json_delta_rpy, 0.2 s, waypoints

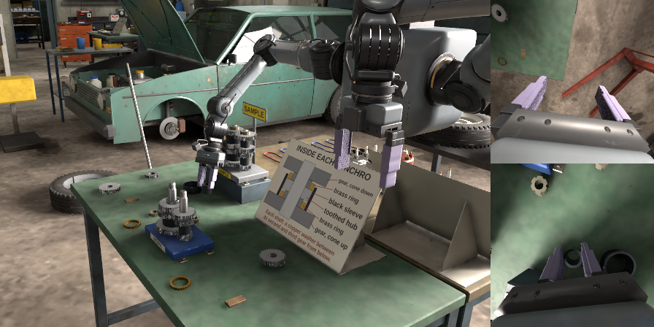R 313 -550 68, 30 16 -94, 48 -87 1, 35. L 500 343 446, 0 0 -100, 0 100 0, 94. Base. Camera 1099 861 732, -53 -78 -34, -83 56 1

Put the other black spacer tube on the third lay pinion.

{"right": {"position": {"x": 10.5, "y": 11.3, "z": 22.3}, "rotation": {"roll": 0.0, "pitch": 0.1, "yaw": 0.5}, "grip": 0.00}, "left": {"position": {"x": 0.2, "y": 0.1, "z": 0.2}}, "base": {"forward": 0.1, "left": 0.1, "turn_left": 0.0}}
